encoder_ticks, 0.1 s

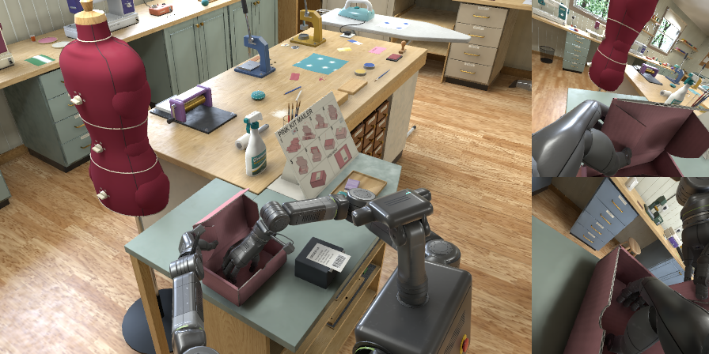R joints 95 27 -75 92 80 -62 -13, 572 0 858, 19 -3 -98, 29 96 2, 53, tips 15 13 124, 21 81 126, 4 81 125, -13 81 121, -27 83 109. L joints 113 39 -100 84 116 -23 53, 661 36 981, -3 -86 -50, -100 4 0, 31, tips 15 -26 123, 21 -71 125, 4 -73 124, -13 -70 122, -28 -71 110. Torso joints 155. Base. Camera -92 731 1920, 50 -65 -58, -80 -60 -2
3125,2354,1197,3095,2962,1338,1905,53,15,13,124,21,81,126,4,81,125,-13,81,121,-27,83,109,3339,2488,910,3001,3364,1788,2648,31,15,-26,123,21,-71,125,4,-73,124,-13,-70,122,-28,-71,110,155,0,0,2048

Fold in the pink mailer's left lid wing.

3116,2352,1186,3091,2953,1339,1908,51,20,17,125,22,86,126,4,81,125,-13,81,121,-27,83,109,3338,2484,912,2995,3365,1786,2647,27,16,-29,123,21,-70,125,4,-71,124,-13,-68,122,-28,-70,110,154,0,0,2048
